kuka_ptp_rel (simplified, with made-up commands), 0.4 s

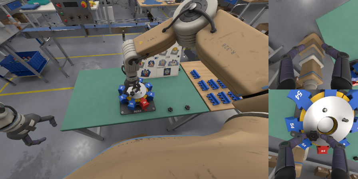R joints 104 0 -128 84 -53 17 -105, 407 -106 117, -1 0 -100, 18 -98 0, 40, tips 0 -29 146, 0 28 146. L joints 107 58 -117 130 -75 -2 -55, 289 347 152, 0 0 -100, 83 -56 0, 47, tips 0 32 146, 0 -32 146. Torso joints 582. Base. Head -17 54. Camera 87 -20 621, 55 -17 -82, -30 -95 0

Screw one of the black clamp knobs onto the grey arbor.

R: PTP_REL {A1 -0.56, A2 0.42, A3 1.02, A4 -0.16, A5 -1.09, A6 -0.45, A7 -25.84}
R: GRIP(15.0)
R: SET_thumb({thumb_x 0.0, thumb_y 11.8, thumb_z 0.0})
R: SET_index({index_x 0.0, index_y -11.1, index_z 0.1})
L: PTP_REL {A1 -0.08, A2 -0.01, A3 -0.03, A4 -0.06, A5 0.06, A6 -0.07, A7 -0.05}
L: GRIP(47.5)
